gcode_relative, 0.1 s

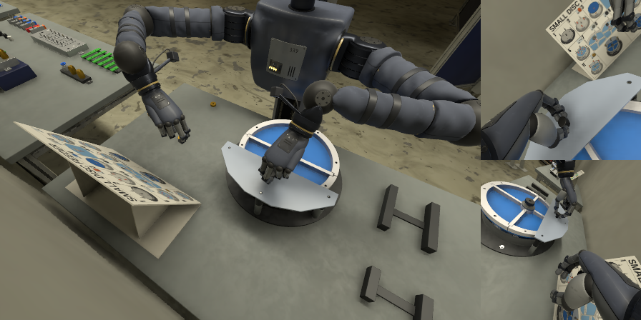R 519 -151 172, -1 -1 -100, 26 96 -1, 29, tips 15 25 124, 24 69 125, 6 69 126, -10 40 66, -21 39 59. L 492 144 156, 3 -1 -100, -97 23 -3, 13, tips 14 -33 124, 23 -61 125, 5 -61 125, -10 -43 56, -22 -42 51. Base. Camera 815 230 641, -52 -30 -80, -51 86 1

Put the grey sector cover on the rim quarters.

T1 G91 G1 X0.0 Y0.0 Z0.0 A0.0 B0.0 C0.0 S28.9
T2 G91 G1 X0.1 Y-0.1 Z-2.2 A0.0 B0.0 C0.0 S0.0
